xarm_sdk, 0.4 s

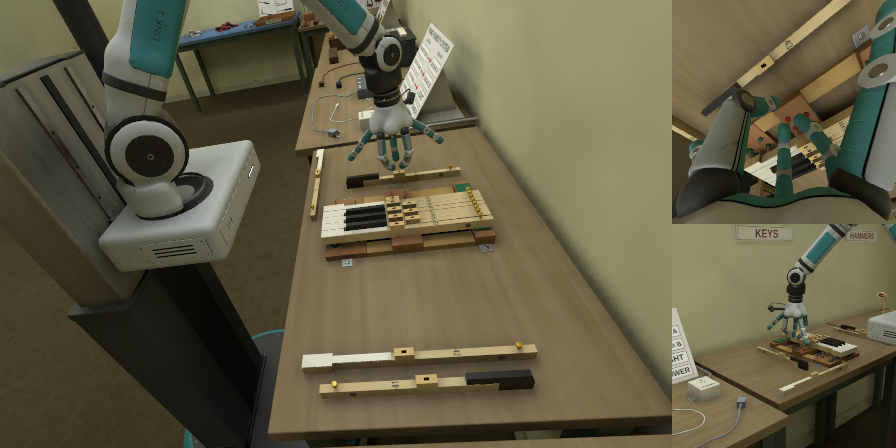R 491 247 98, 7 0 -100, -3 -100 0, 27, tips 0 -21 147, 112 -37 130, 12 17 146, -13 18 146, -112 -36 130. Base. Camera 426 -535 537, -12 78 -61, 98 1 -17
arm.set_servo_cartesian([490.6, 246.7, 98.2, 179.9, -3.8, -1.7])
arm.set_gripper_position(143)
arm.move_thumb(0.0, -21.3, 146.9)
arm.move_index(111.8, -36.5, 129.7)
arm.move_middle(12.1, 16.8, 146.4)
arm.move_ring(-12.6, 17.8, 146.2)
arm.move_little(-112.1, -36.4, 130.0)
base.move(0.0, 0.0, 0.0)

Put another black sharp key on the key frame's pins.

arm.set_servo_cartesian([504.0, 299.2, 71.4, 180.1, -0.3, -2.2])
arm.set_gripper_position(142)
arm.move_index(112.0, -36.8, 129.8)
arm.move_middle(12.1, 17.3, 146.4)
arm.move_ring(-12.4, 17.6, 146.1)
arm.move_little(-112.5, -36.4, 129.6)
base.move(-0.1, -0.2, 0.0)
